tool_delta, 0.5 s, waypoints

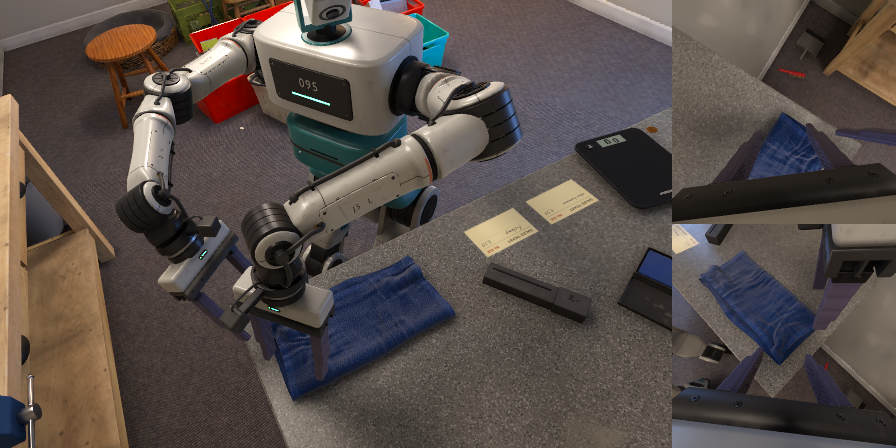R -215 672 392, 45 87 -22, -43 0 -90, 76. L -137 653 295, -6 99 -15, -92 0 39, 80. Camera 741, -8 75 65, 99 11 0

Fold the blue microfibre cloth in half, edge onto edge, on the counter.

R499500500500500500500 L512505522500501499500
